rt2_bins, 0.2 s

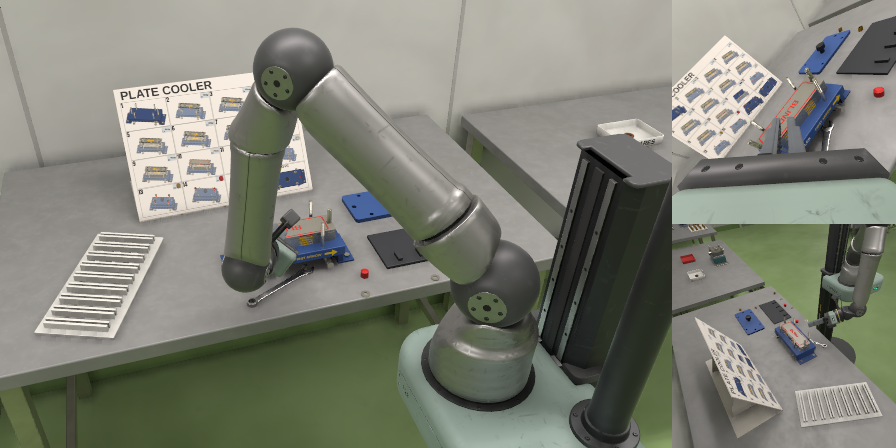R 231 -437 127, -43 -83 -35, -66 56 -50, 9. Camera 461 558 856, -27 -77 -57, -95 32 2

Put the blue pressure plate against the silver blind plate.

0 130 136 116 175 182 166 233
